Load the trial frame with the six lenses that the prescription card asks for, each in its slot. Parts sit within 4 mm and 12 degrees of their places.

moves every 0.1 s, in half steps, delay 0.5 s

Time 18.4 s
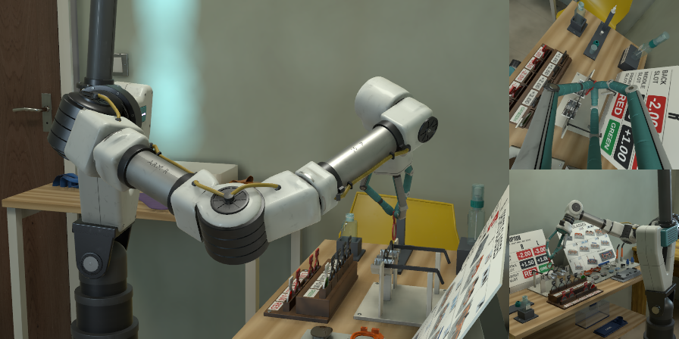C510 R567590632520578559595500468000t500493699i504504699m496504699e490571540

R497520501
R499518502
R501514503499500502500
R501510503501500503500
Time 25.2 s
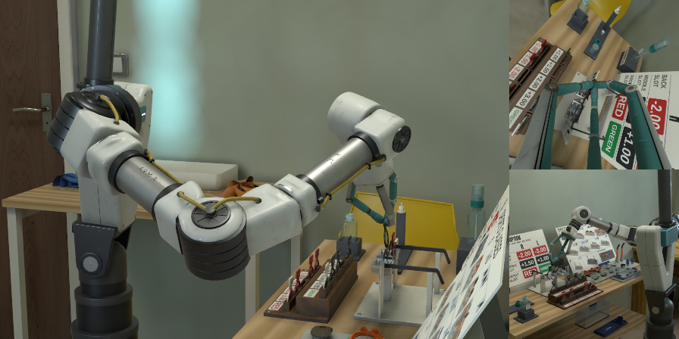C510 R563594633529576559594488469000t500492699i505503699m496503698e483576536

R499522502
R499522502
R502518501501500503500
R502516501502500507500
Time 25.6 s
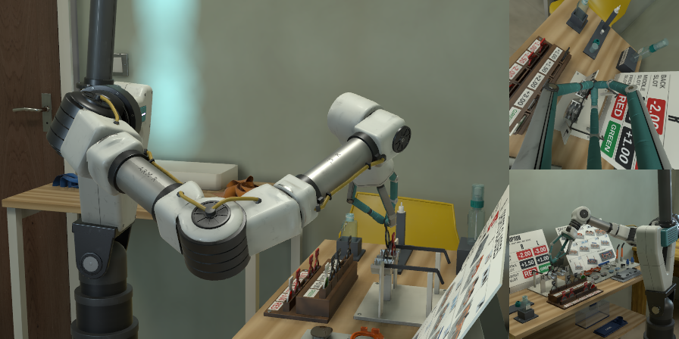C510 R563594633530576558594487469000t500492699i505503699m496503698e482576535

R504512500505500510500
R506510500504500512500
R504508500505500510500
R502506501502500507500
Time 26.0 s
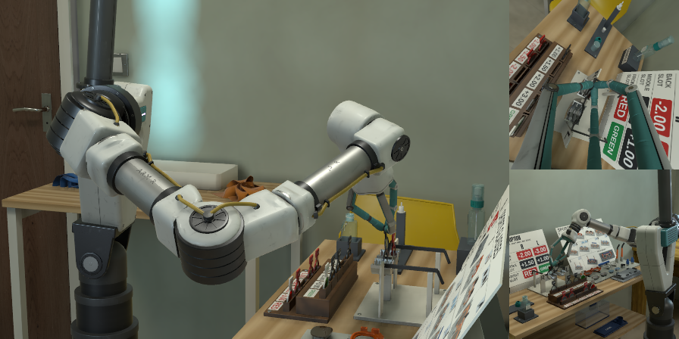C510 R563598633530576558594487469000t500492699i505503699m496503698e481578535

R499502502
hold
hold
Rt500508498i489493495m510493496
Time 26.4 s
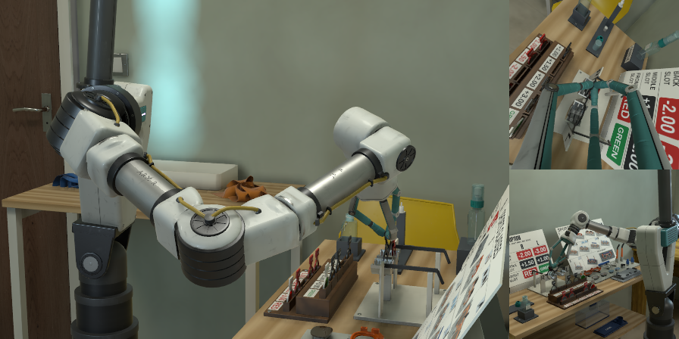C510 R564601633526576560595493469000t500492699i505503699m496503698e482579537

Rt500503499i496498498m503498498
R497500503t500499500i501500500m499500500
Rt500499500i501501500m499501500
Rt500498500i501500500m498501500
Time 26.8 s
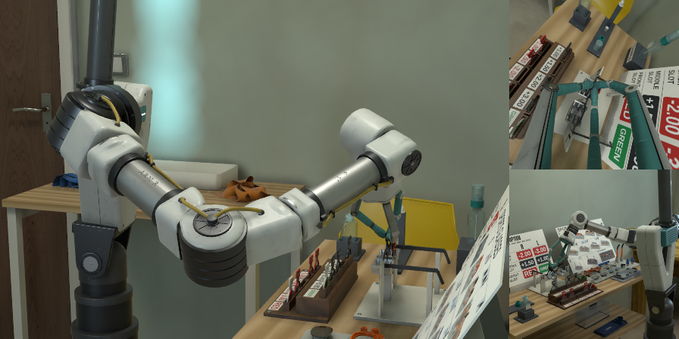C510 R564601633524576560595495469000t500492699i505503699m496503698e483579537

Rt500498500i502501500m497501500
Rt500495500i506503500m493503501
Ri507503500m491503501
Rm489504502
Ri502500500m492503501
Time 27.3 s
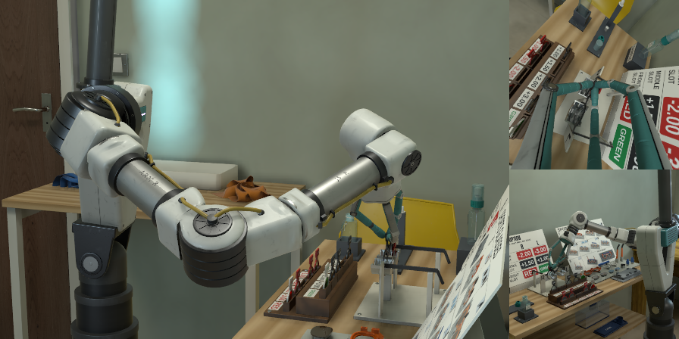C510 R564601633524576560595495469003t500491699i507505699m496505698e483579537

Rm493503502
Rm493503502
hold
hold
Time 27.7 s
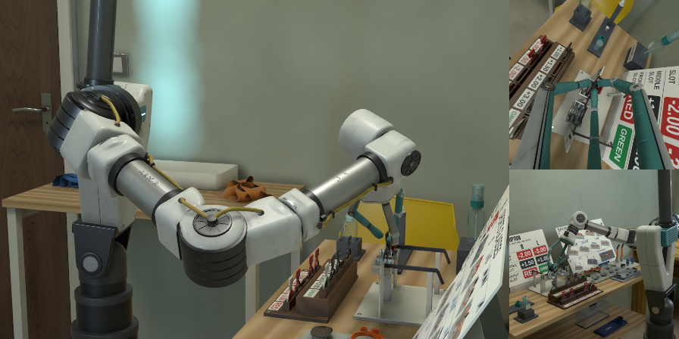C510 R564602633524576560595495469015t500486699i513508699m489507699e483579537

R497498501
R495490496
R492480488t500499501m494503503
R485466479
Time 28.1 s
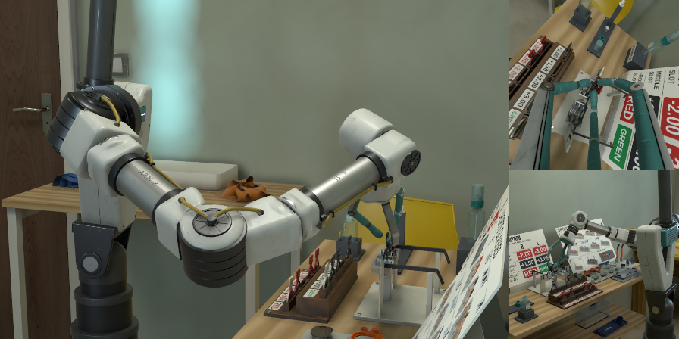C510 R564601633524576560595495469017t500485699i514508699m487507699e483579537

R472458472m502499500
R444462461499500502500m505498499
R418474453498500506500m505498498
R394492447497500507500
R380508451499500508500
R373526452498500510500
